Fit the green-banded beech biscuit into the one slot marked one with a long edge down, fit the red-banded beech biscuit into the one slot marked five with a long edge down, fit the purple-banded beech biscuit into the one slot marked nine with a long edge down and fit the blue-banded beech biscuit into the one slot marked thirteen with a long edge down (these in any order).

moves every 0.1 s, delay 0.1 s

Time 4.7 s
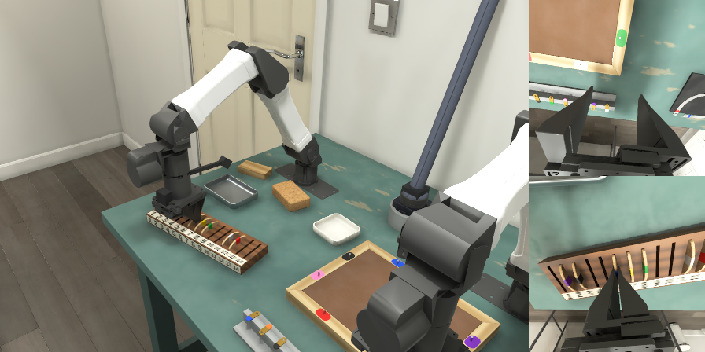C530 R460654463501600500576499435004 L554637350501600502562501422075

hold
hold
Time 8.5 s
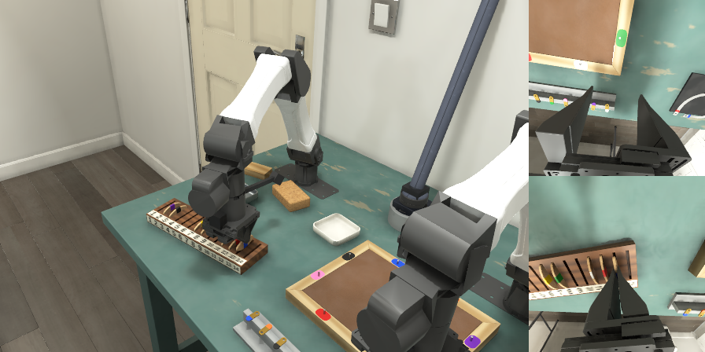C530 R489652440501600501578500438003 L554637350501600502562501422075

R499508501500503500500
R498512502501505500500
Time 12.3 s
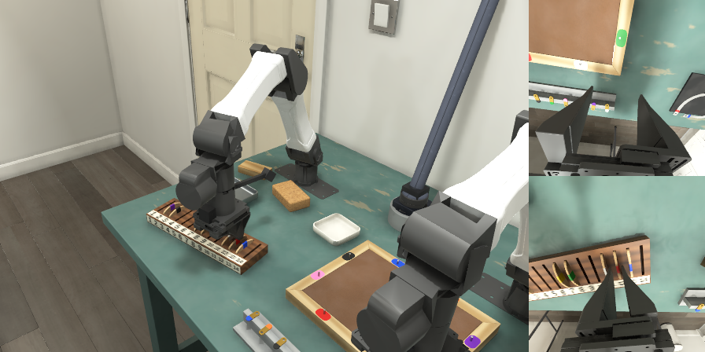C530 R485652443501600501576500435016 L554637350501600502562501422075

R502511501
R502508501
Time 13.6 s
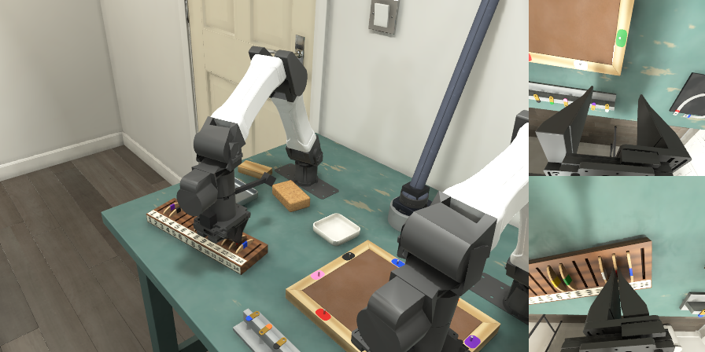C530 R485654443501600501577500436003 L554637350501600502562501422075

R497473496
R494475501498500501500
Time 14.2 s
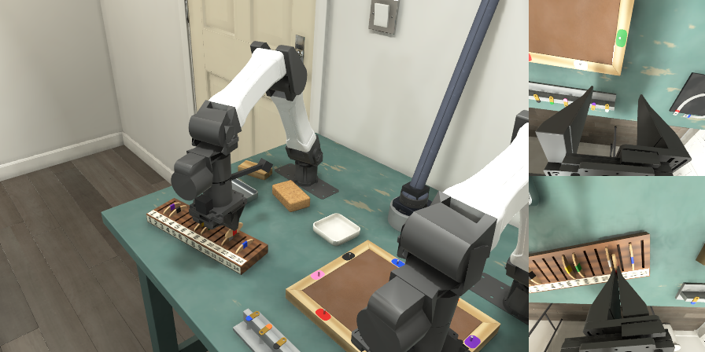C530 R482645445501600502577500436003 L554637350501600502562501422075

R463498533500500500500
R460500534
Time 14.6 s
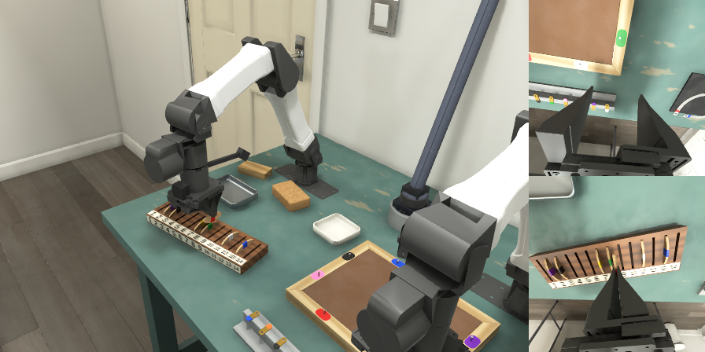C530 R469645456501600501577500436003 L554637350501600502562501422075

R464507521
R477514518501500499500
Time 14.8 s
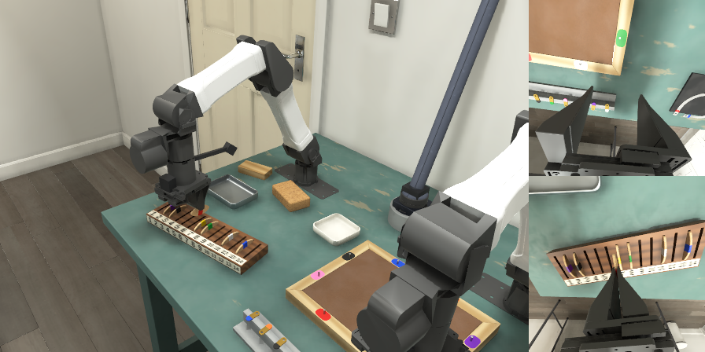C530 R461644461500600501576500436003 L554637350501600502562501422075

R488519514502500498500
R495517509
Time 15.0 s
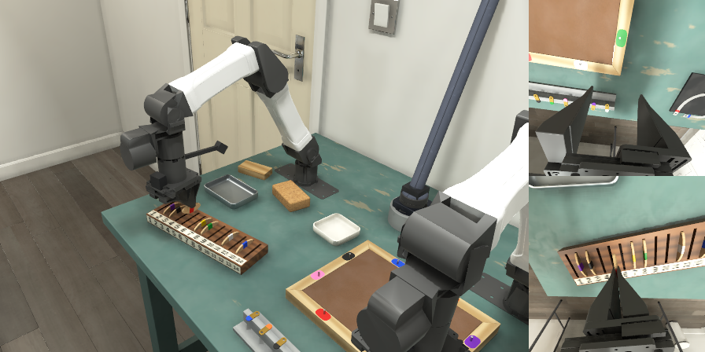C530 R457646465501600501576500435003 L554637350501600502562501422075

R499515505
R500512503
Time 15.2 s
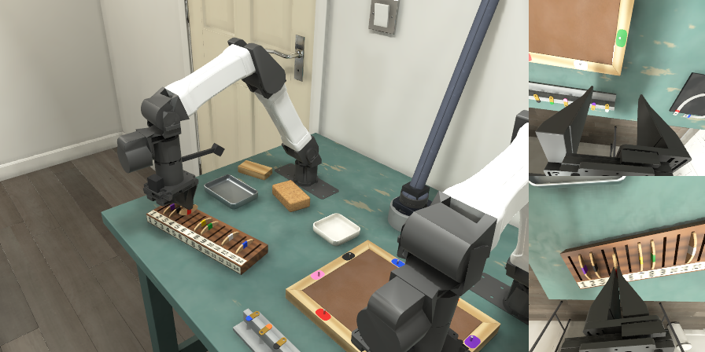C530 R456648466501600501576500435003 L554637350501600502562501422075

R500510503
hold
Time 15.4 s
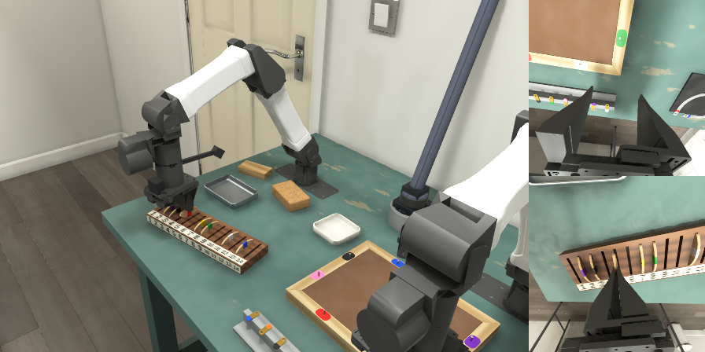C530 R456650466501600501576500435003 L554637350501600502562501422075

hold
hold
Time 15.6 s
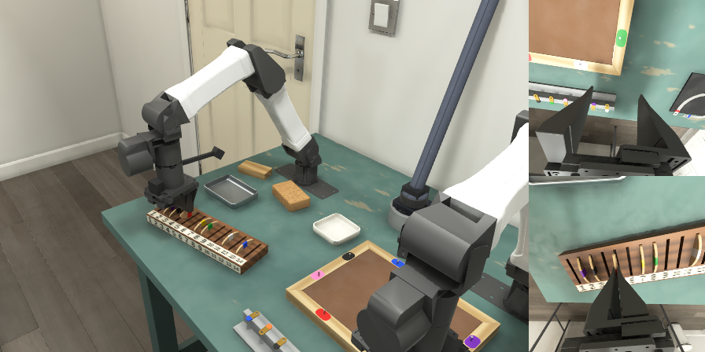C530 R456650466501600501576500435003 L554637350501600502562501422075

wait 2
R498500501501499500500
R497495499500499501500
R497496497501500500500
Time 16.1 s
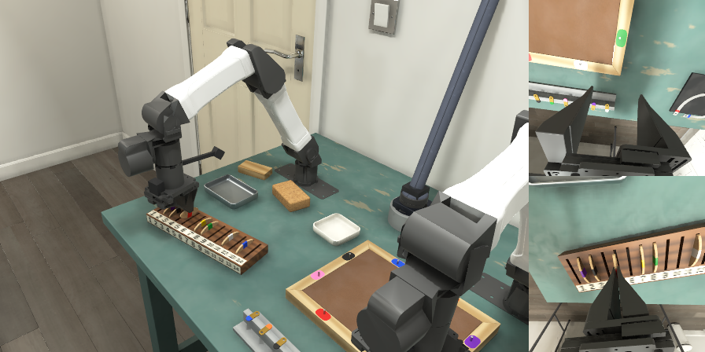C530 R456650466501600502576500435003 L554637350501600502562501422075

R498499496502500499500
R499500497505500497500
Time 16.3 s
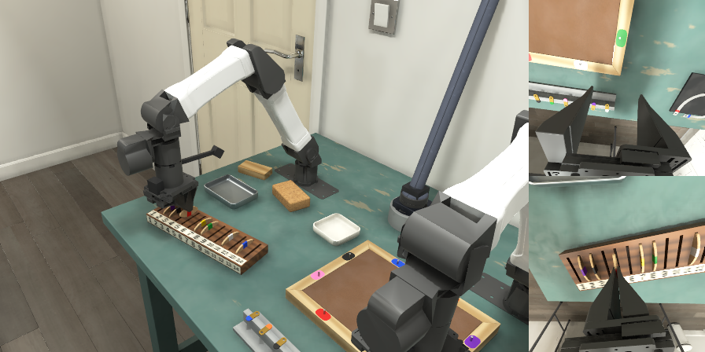C530 R456649466502600502576500435003 L554637350501600502562501422075

R500501498507500495500
R500502498509500493500
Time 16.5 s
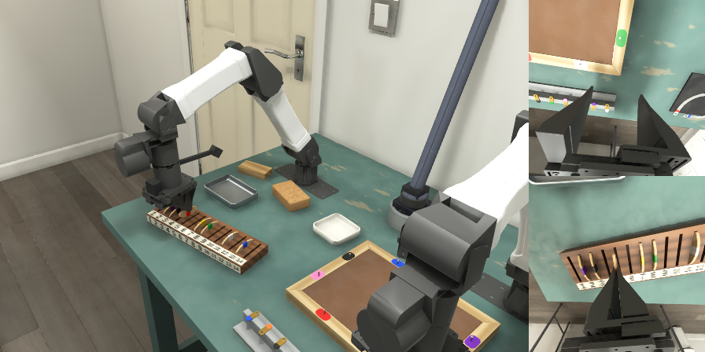C530 R455649466504600505576500435003 L554637350501600502562501422075

R501503498510500492500
R501502499508500494500
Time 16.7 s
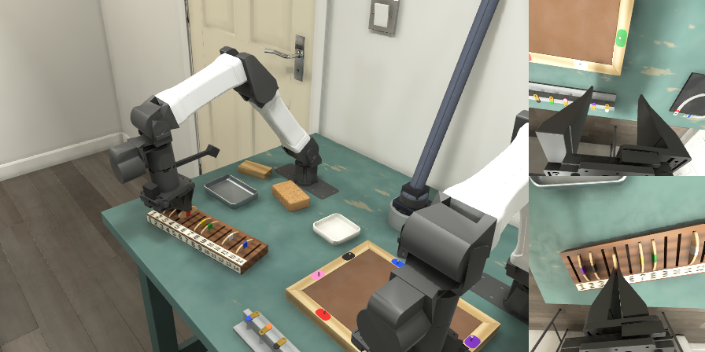C530 R455649465508599510576500435003 L554637350501600502562501422075

R502501500506500496500
R502500501
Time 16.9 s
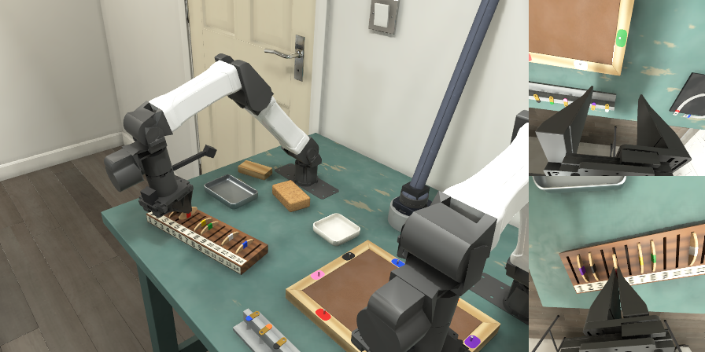C530 R456649465512598515576500436003 L554637350501600502562501422075

R502501501503500499500
R500504500502500499500
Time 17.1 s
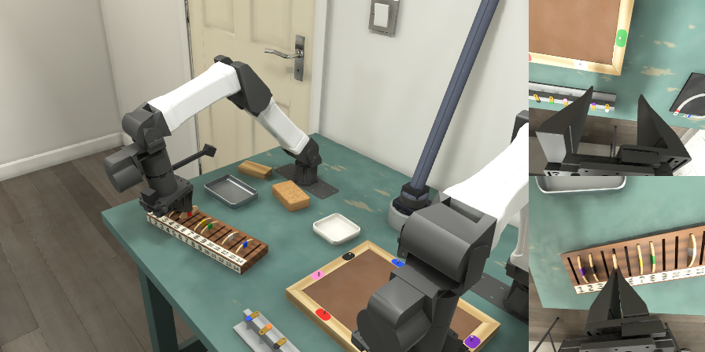C530 R456649466513598515577500436003 L554637350501600502562501422075

R499507499502500499500
hold
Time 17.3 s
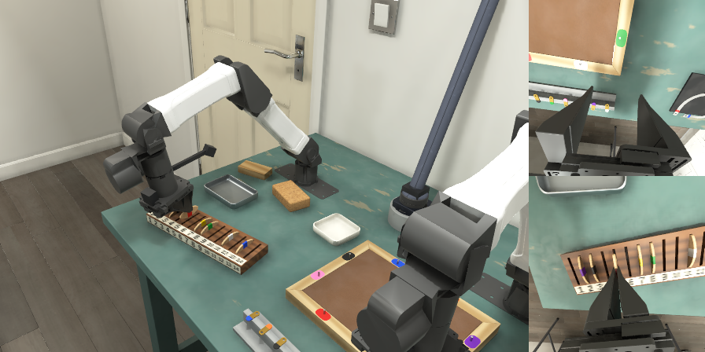C530 R456649466513598516577500436003 L554637350501600502562501422075

hold
hold
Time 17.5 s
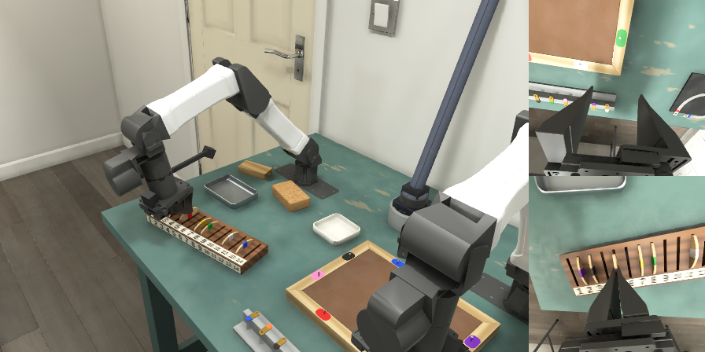C530 R456650466514598516577500436003 L554637350501600502562501422075

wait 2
R499503500500499500500
R499504501500497499500
hold
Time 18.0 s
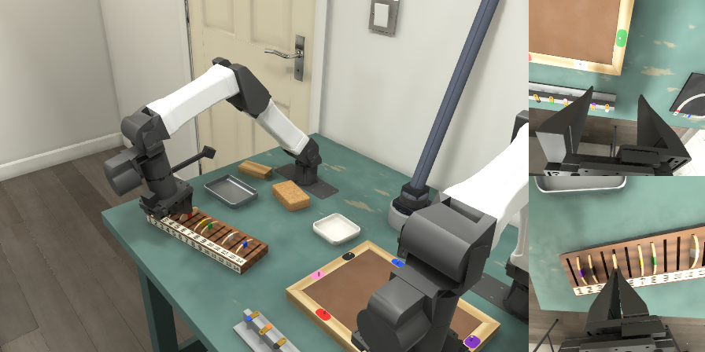C530 R456650466514598516577500436003 L554637350501600502562501422075

R500505501500498499500
R501506501
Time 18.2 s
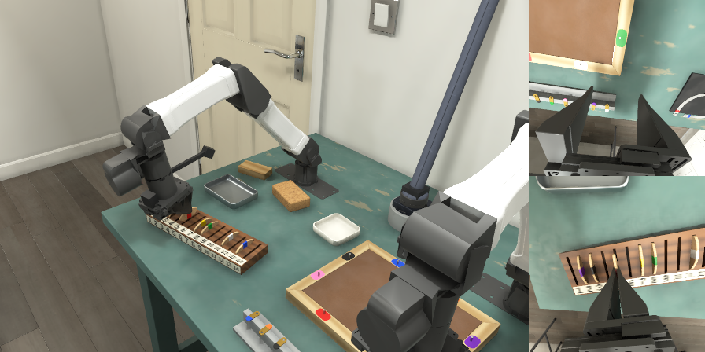C530 R456650466514598516578499437003 L554637350501600502562501422075

R502506501500499500500
R501505504499502502500
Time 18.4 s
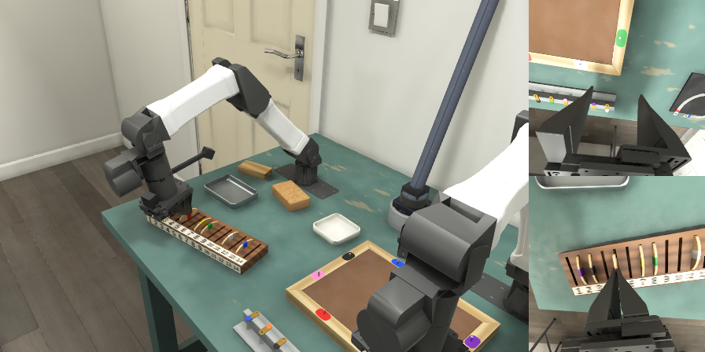C530 R456651466514598516578499437003 L554637350501600502562501422075

R500503505497504504500
R501505504497503504500
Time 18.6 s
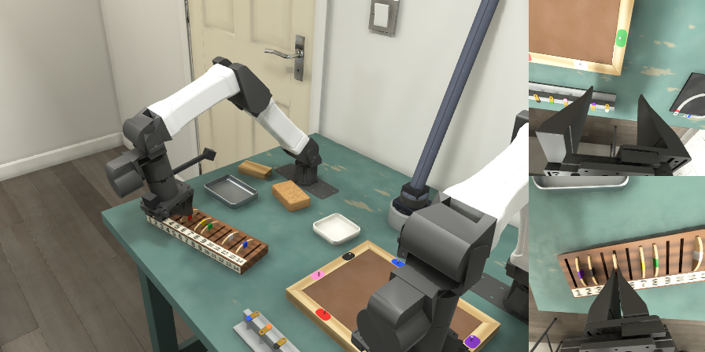C530 R456652466512598514577500436003 L554637350501600502562501422075

R500505503
R497504499
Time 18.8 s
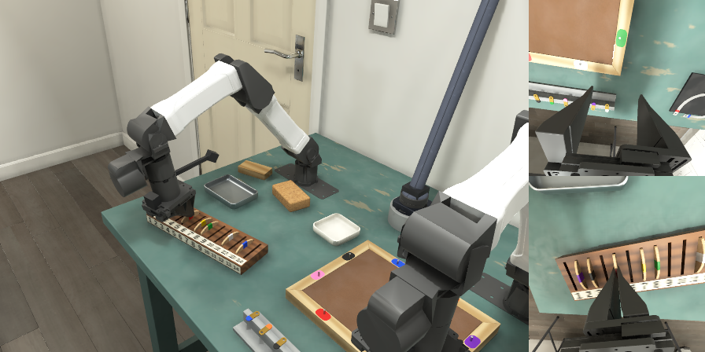C530 R456653467511598514576500435003 L554637350501600502562501422075

R495502497
R497501500
R499500503499500501500
R500500504
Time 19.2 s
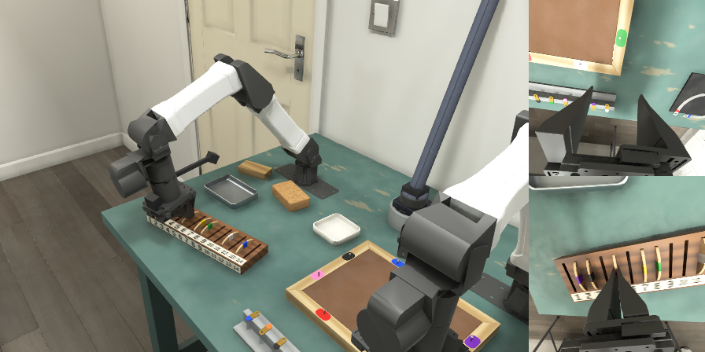C530 R456654467511598514576500435003 L554637350501600502562501422075

R500500505
hold
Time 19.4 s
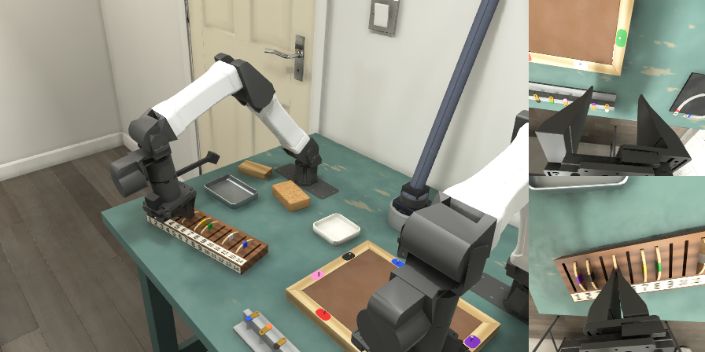C530 R456654467510599513576500435003 L555637350501600502562501422075

hold
R500500504500500500500
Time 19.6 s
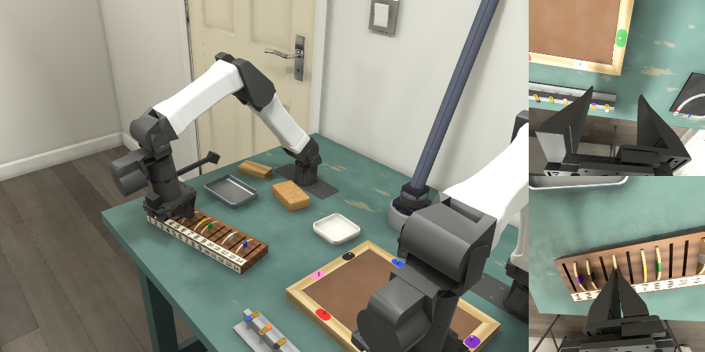C530 R456654467510599513576501435003 L554637350501600502562501422075

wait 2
R499498504500499500513
R499496503
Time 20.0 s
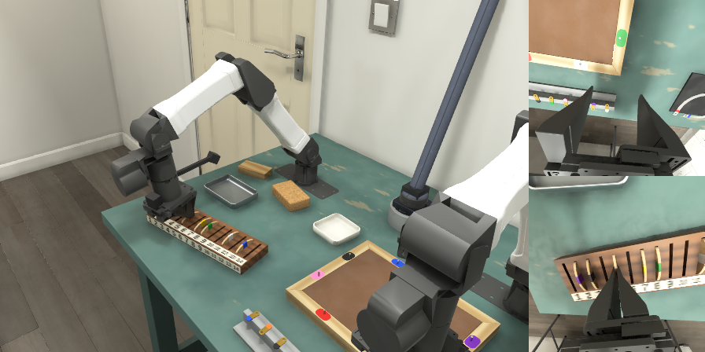C530 R456654467510599513576501435003 L554637350501600502562501422075

R497493501500500501500
R495488500499500502500
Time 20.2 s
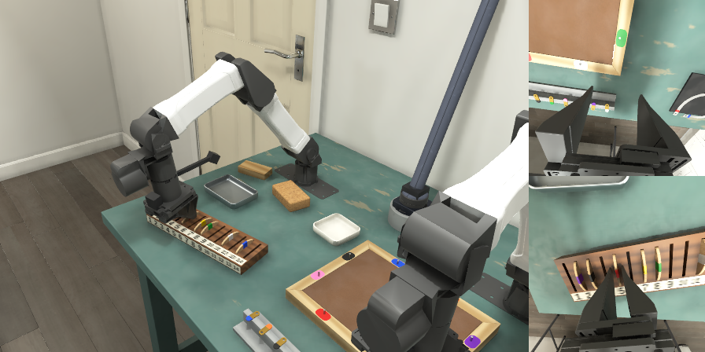C530 R457654467510599513577501436016 L554637350501600502562501422075

R494483499
R497481499
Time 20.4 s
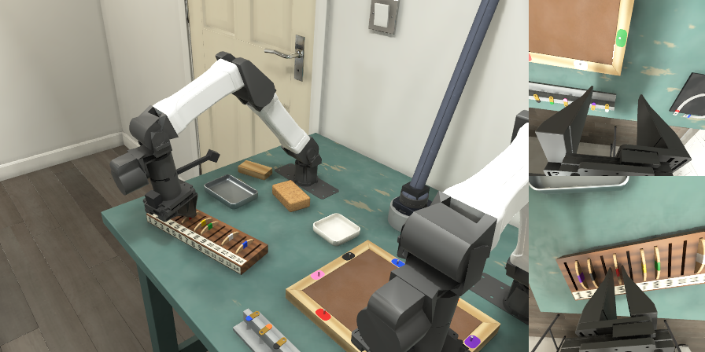C530 R456652467510599513577501436016 L554637350501600502562501422075

R506483495498500502500
R515487490496500503500
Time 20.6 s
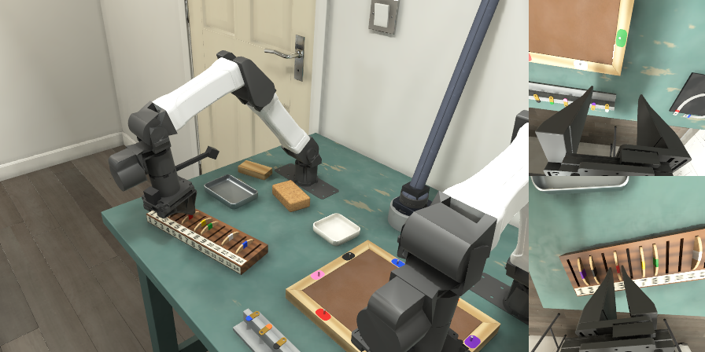C530 R457650466509599512577501436016 L554637350501600502562501422075

R526488481493500505500
R533490473491500507500
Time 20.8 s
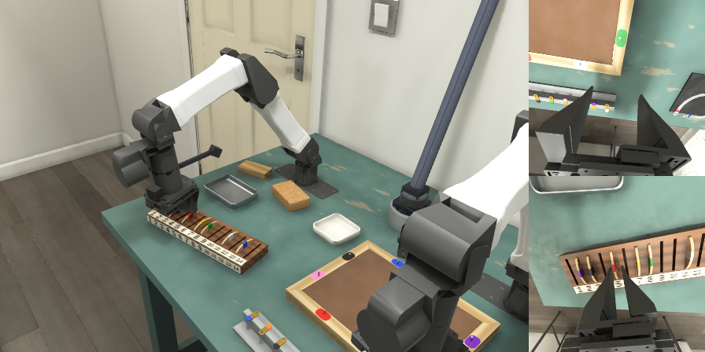C530 R459648464508599510577501436016 L554637350501600502562501422075

R530495475491500507500
R522502483493501504500
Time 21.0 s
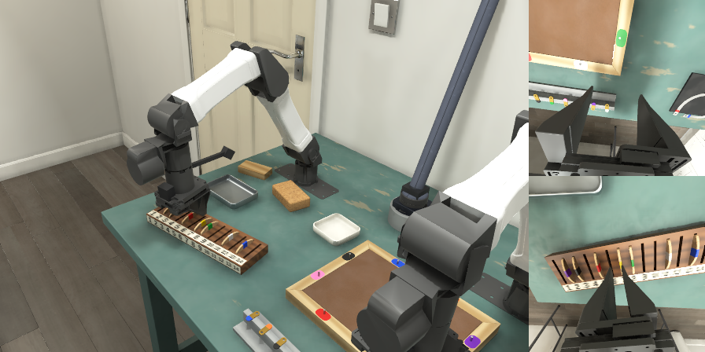C530 R465647459503600504577501436016 L554637350501600502562501422075

R513508492497501501500
R507511496
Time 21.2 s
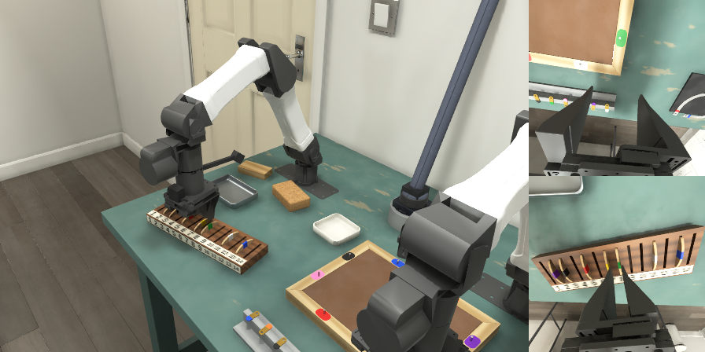C530 R468648457501600501577500436016 L554637350501600502562501422075

R503507498500500500500
hold
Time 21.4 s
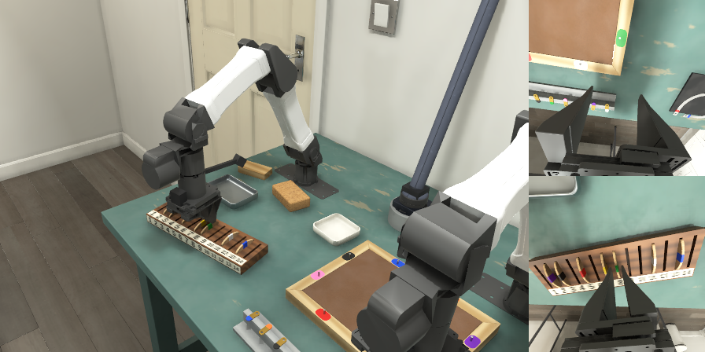C530 R469650456501600501577500436016 L554637350501600502562501422075

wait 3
R500507501500501499500
R498511502501502499500
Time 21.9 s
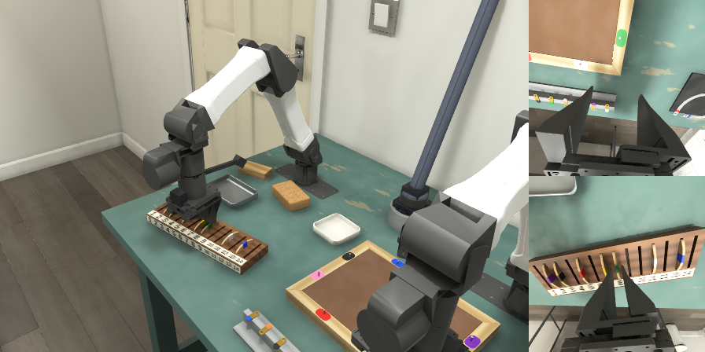C530 R469650456501600501577500436016 L554637350501600502562501422075

R498513501501502499500
R498513501
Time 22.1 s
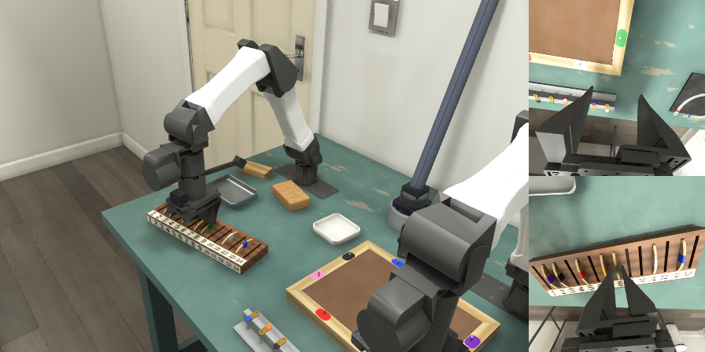C530 R468651456501600501576500435016 L554637350501600502562501422075

R499512502
R500511503
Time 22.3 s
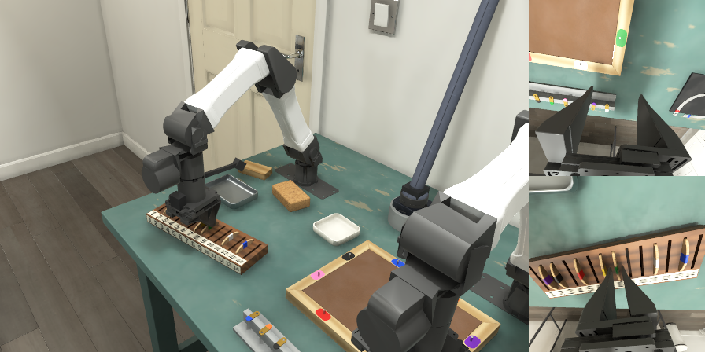C530 R468652456501600501576500435016 L554637350501600502562501422075

hold
hold
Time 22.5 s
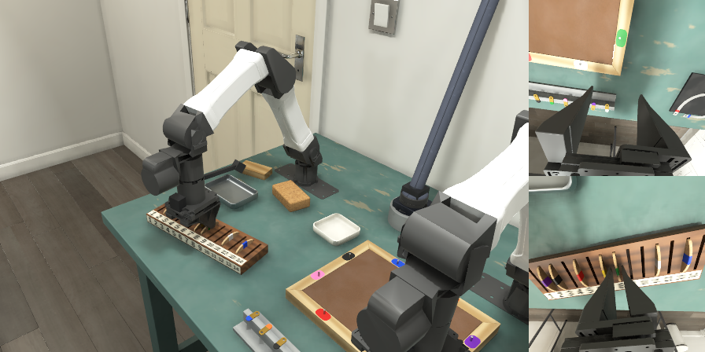C530 R468654456501600501576500435016 L554637350501600502562501422075

hold
R501506502501501499484
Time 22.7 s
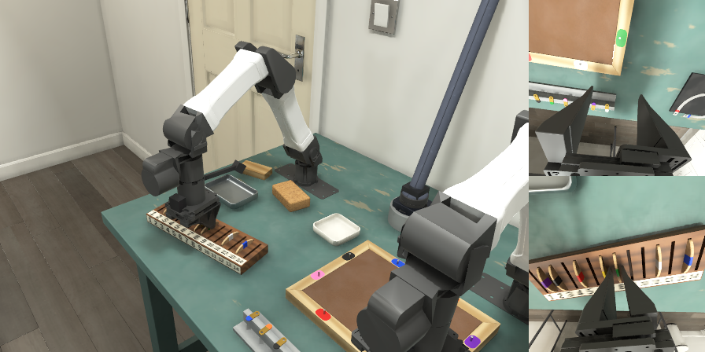C530 R468654456501600501576500435016 L554637350501600502562501422075

hold
hold
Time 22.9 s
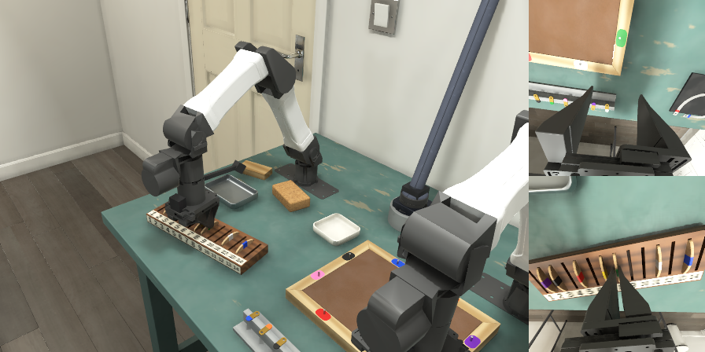C530 R468654456501600501576500435004 L554637350501600502562501422075

hold
hold
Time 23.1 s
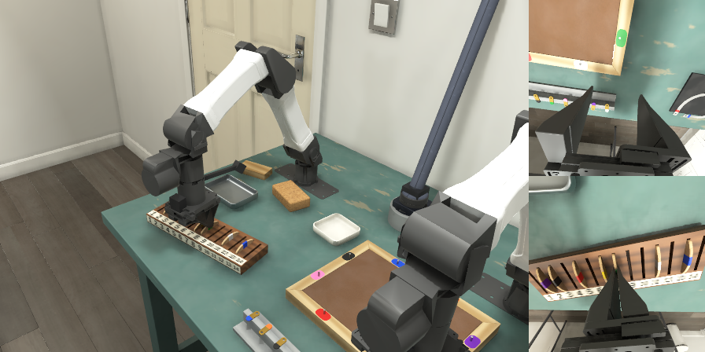C530 R468654456501600501576500435003 L554637350501600502562501422075

hold
R498495500499501501500
R497484498498501501500
R496475498
R494470498
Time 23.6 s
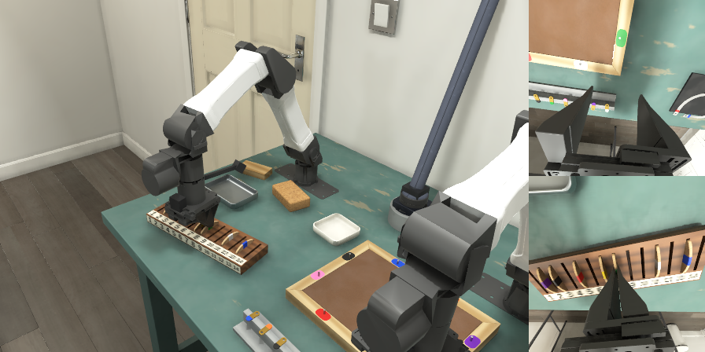C530 R468653457501600501576500435003 L554637350501600502562501422075

R492471501497500503500
R489475505498499503500
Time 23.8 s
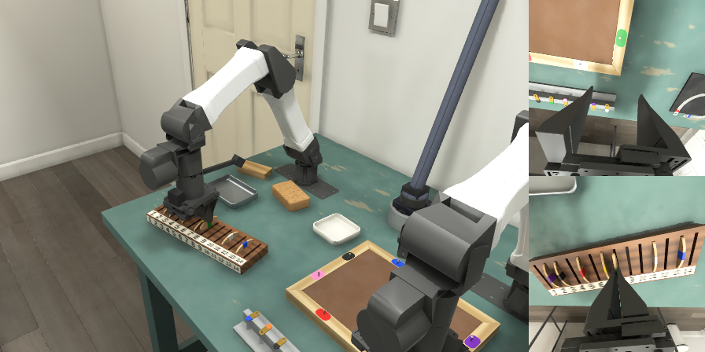C530 R468649456502600501576499435003 L554637350501600502562501422075

R482484512499499501500
R474492519501499500500
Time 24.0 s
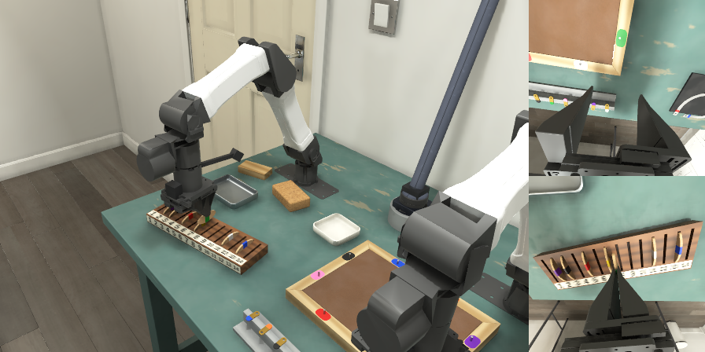C530 R466645457501600501576500435003 L554637350501600502562501422075

R467499526
R464505529
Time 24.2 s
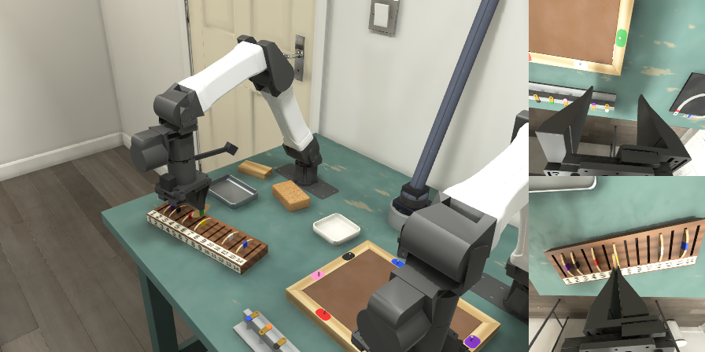C530 R462643460500600500576500435003 L554637350501600502562501422075

R463507532
R462506533
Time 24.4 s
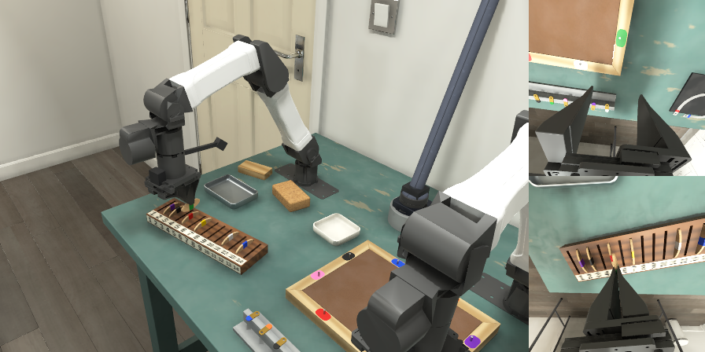C530 R455643465500600500576500435003 L554637350501600502562501422075

R465504532
R470506528
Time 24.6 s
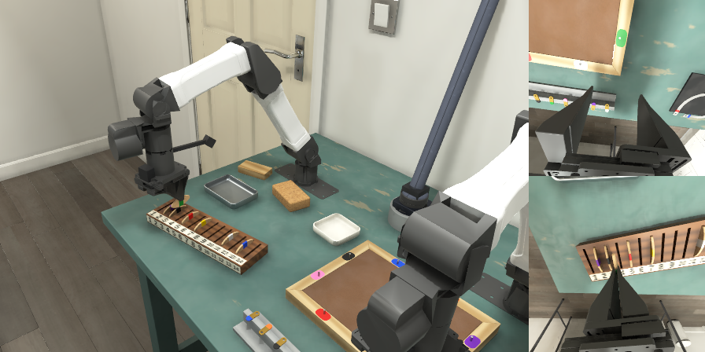C530 R449644471500600501576500435003 L554637350501600502562501422075

R478512521501500499500
R486519515502500498500
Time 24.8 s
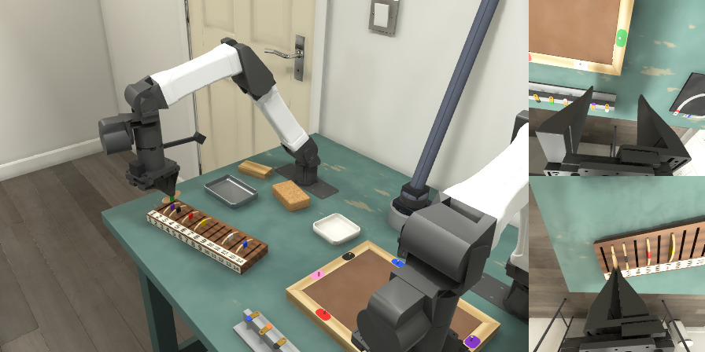C530 R443645476500600501576500435003 L554637350501600502562501422075

R493518509
R496514504
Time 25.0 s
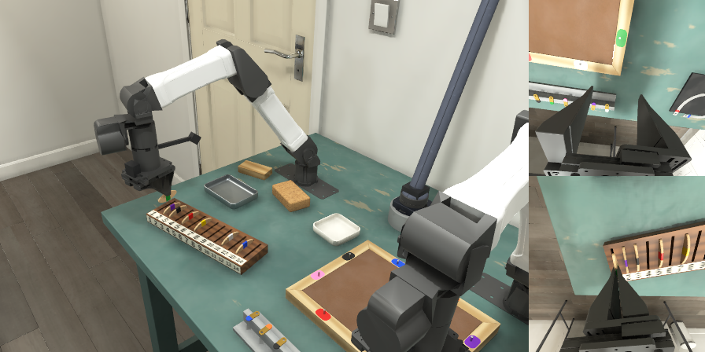C530 R440648479501600501576500435003 L554637350501600502562501422075

R499511503
R500509503
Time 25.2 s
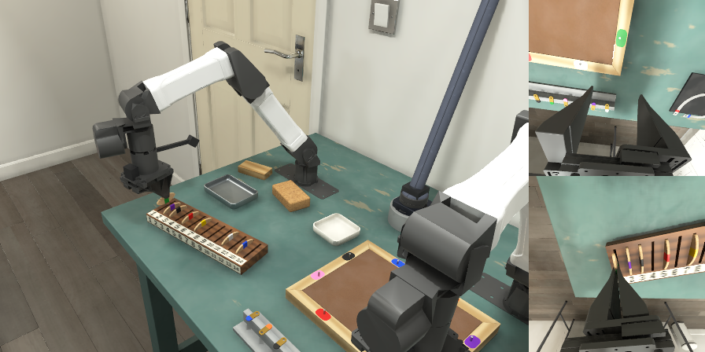C530 R439649480501600501576500435003 L554637350501600502562501422075

R500508503
hold
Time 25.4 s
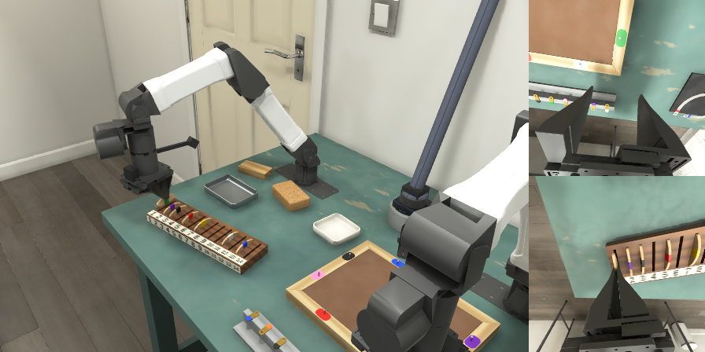C530 R439650480501600501576500435003 L554637350501600502562501422075

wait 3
R501506501501501499500
R501505500500503500500
hold
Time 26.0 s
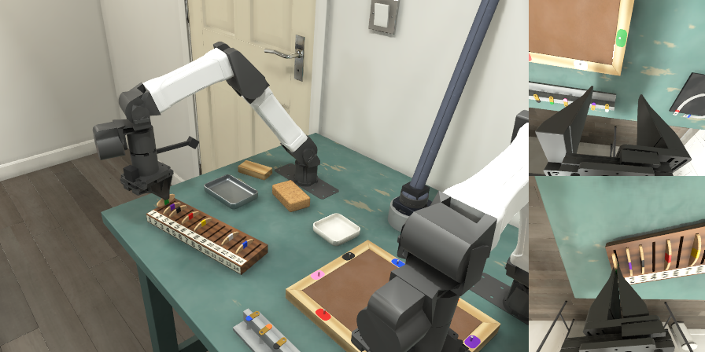C530 R439650479501600501576500435003 L554637350501600502562501422075

R501506501
R500505501500500500500
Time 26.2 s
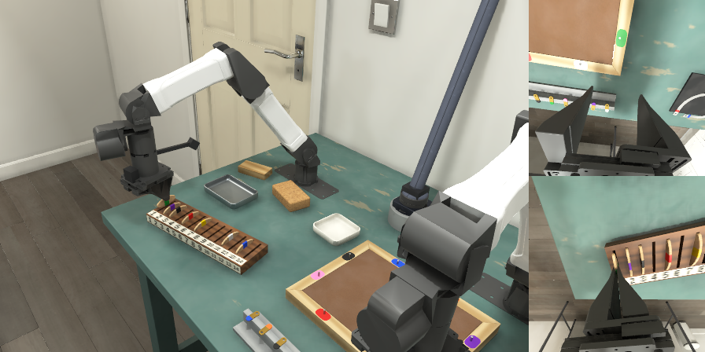C530 R439651480501600501574500433003 L554637350501600502562501422075

R500506500500499500500
R501509498501498499500
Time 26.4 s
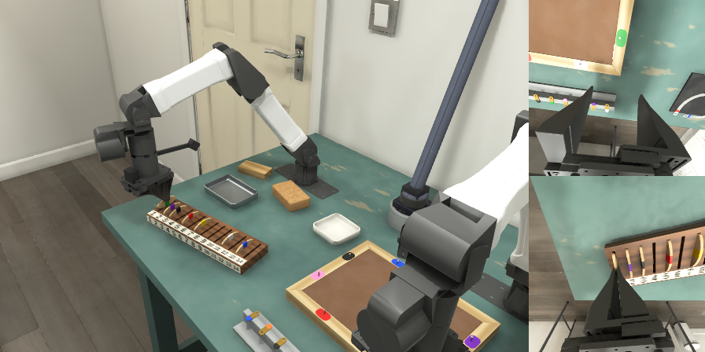C530 R440651480501600501575500433003 L554637350501600502562501422075

R501512498501496499500
R501514498
